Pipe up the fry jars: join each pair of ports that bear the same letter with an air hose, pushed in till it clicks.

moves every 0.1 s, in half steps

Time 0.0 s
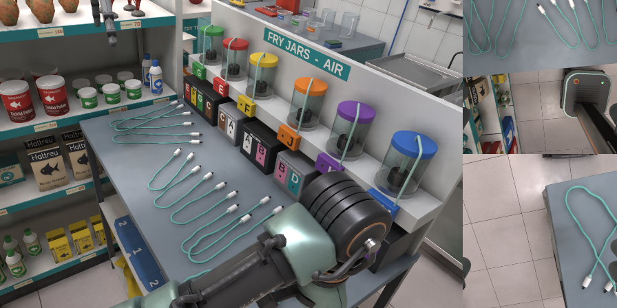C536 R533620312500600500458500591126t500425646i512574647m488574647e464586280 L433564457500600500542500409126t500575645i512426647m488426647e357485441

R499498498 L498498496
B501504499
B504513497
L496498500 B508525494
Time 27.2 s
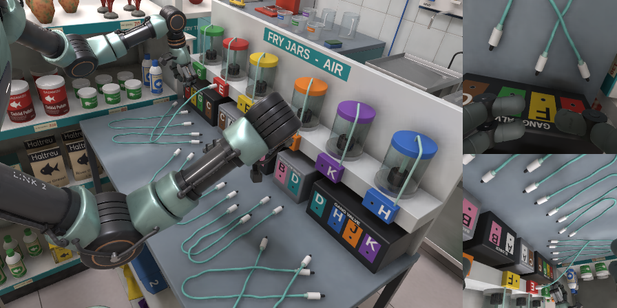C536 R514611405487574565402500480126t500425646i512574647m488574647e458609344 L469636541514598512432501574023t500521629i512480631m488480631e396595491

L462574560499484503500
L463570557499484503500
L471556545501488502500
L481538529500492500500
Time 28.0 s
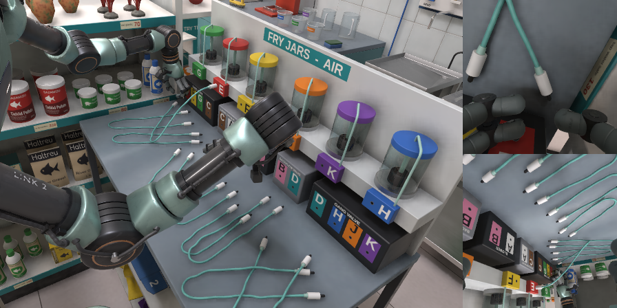C536 R514611405487574565402500480126t500425646i512574647m488574647e458609344 L460654556510599512423500564023t500521629i512480631m488480631e398593492

hold
L496500495498490501500
L495502494496480500500
L492504493496474500500
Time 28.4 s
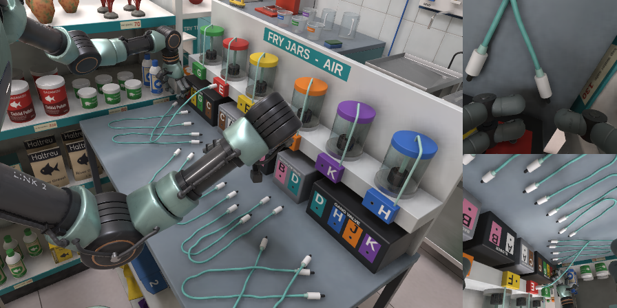C536 R514611405487575565402500480126t500425646i512574647m488574647e458609344 L460655556509599511419501559023t500521629i512480631m488480631e399593492

L492508493496472502500
L492512493495470503500
L492514493494470501500
L494522492496474500500
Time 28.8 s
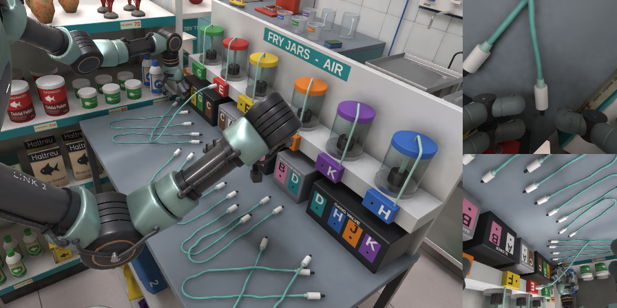C536 R514611405487574565402500480126t500425646i512574647m488574647e458609344 L458658555505599509408502539023t500521629i512480631m488480631e400593492

L494530492498482501500
L496528495498490501500
L498524496
L498516496
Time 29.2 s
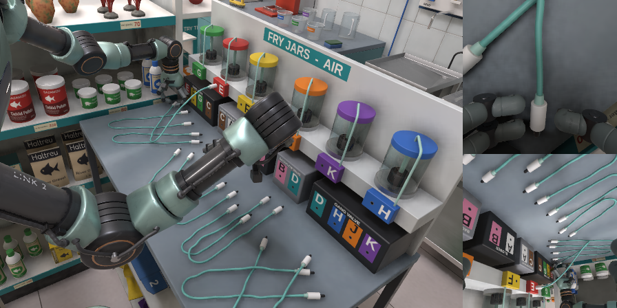C536 R514611405487575565402500480126t500425646i512574647m488574647e458609344 L458664554504600507405502531023t500521629i512480631m488480631e403592491

L498510496
L498504496
hold
Li500500501
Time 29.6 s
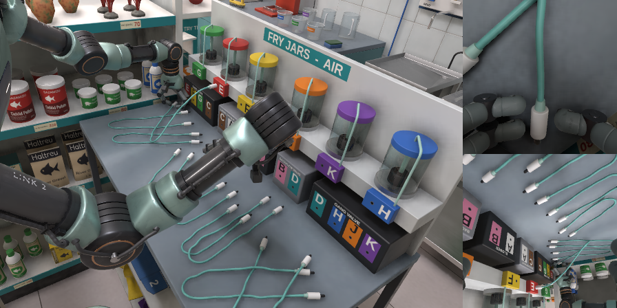C536 R514611405487574565402500480126t500425646i512574647m488574647e458609344 L458666554504600507405502531023t500521629i512481630m488480631e404592490

hold
Lt500496500i500504501m500504500
Lm500505500
Lt500496501i500504501m500505500
Lt500497501i500504501m500505500
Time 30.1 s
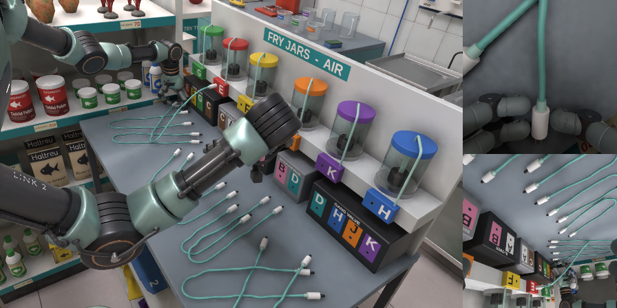C536 R514611405487574565402500480126t500425646i512574647m488574647e458609344 L458666554504600507405502531014t500516630i512485630m488485631e404592490

Lt500497500i500504501m500505500
Lt500497500i500505501m500505500
Lt500501499i500505500m500500499
Lt500498498i500502499m500503498
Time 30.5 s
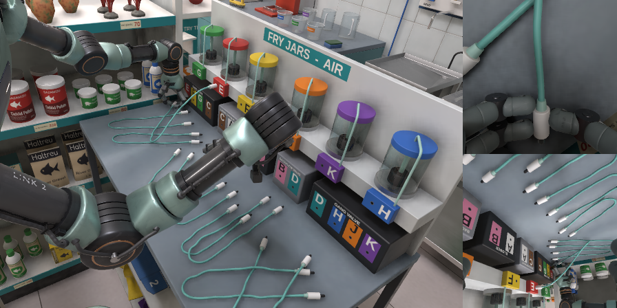C536 R514611405487574565402500480126t500425646i512574647m488574647e458609344 L458666554504600507405502531010t500516630i512489631m488488631e404592490

Lt500491494i500506496m500508495
Lt500484490i500510494m500513493
L496498497503502501500t500484490i500511494m500513493
L496484497504506503500i500513493m500514492
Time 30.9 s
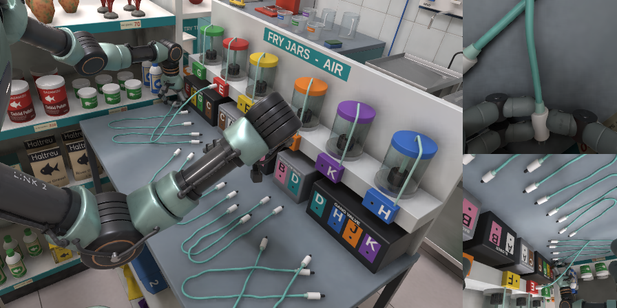C536 R514611405487574565402500480126t500425646i512574647m488574647e458609344 L458666554504600508405501532006t500513628i512489629m488489630e404593490

L498472496504510505500t500485491
L501470497506518508500
L503476496508524512500t500488493i500510495m500512494
L505482496509528514500t500489494i500509496m500510495
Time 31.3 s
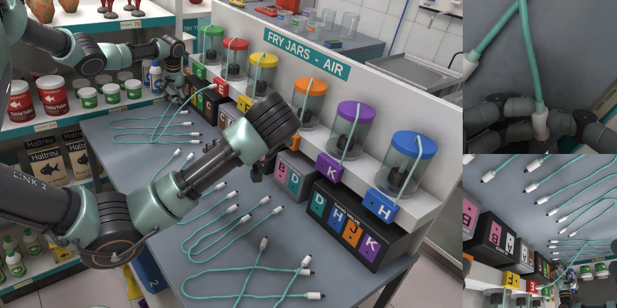C536 R514610405487574565402500480126t500425646i512574647m488574647e458609344 L458661554498599513411493545006t500513628i512489630m488490630e404593490

L504484494511530515500
L502486495511530515500m500511495
L500490496510528515500
L500492496510528515500
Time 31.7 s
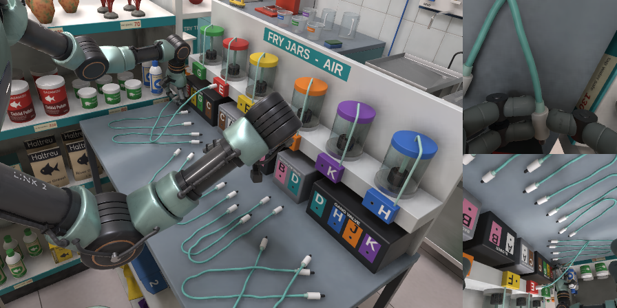C536 R514611405487575565402500480126t500425646i512574647m488574647e458609344 L459659554491597521425479563006t500513628i512489630m488490631e405595488

L503490496511530513500
L505492496511528513500
L505492496511528515500
L505490497511528515500
